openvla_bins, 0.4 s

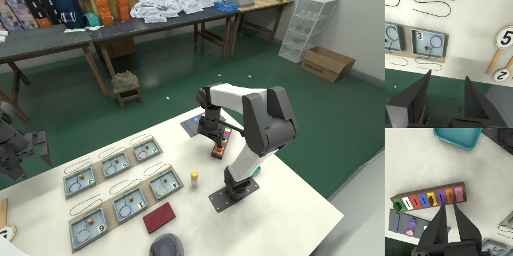R 121 59 728, 3 67 74, -39 69 -61, 18. L -520 143 568, -3 63 77, -86 38 -35, 75. Camera 644, 0 -68 -74

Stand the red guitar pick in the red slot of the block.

141 107 138 122 126 129 63 128 128 128 128 128 128 255
